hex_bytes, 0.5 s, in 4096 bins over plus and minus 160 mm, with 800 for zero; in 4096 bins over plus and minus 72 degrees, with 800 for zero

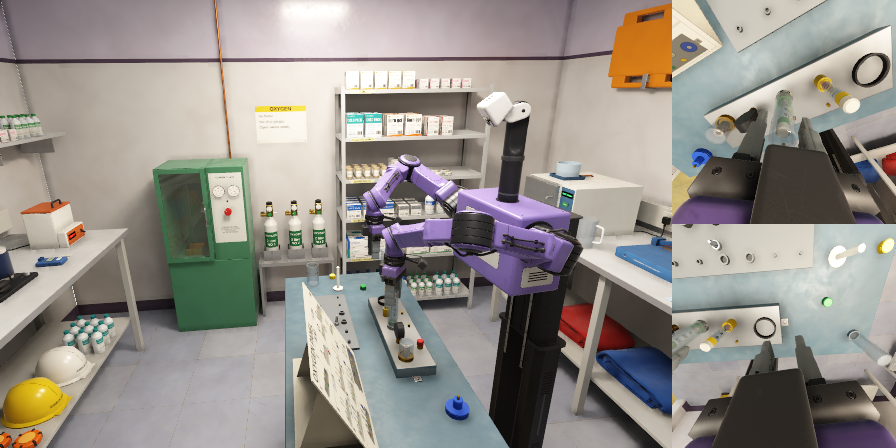R 133 580 1377, -1 100 0, -23 0 97, 32. L 178 641 1153, 0 100 0, 48 0 87, 45. Base. Camera 792, 0 32 95, 100 1 0

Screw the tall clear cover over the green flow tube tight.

800800800800800800A867F77FA7FE8037FE3F3842800800800
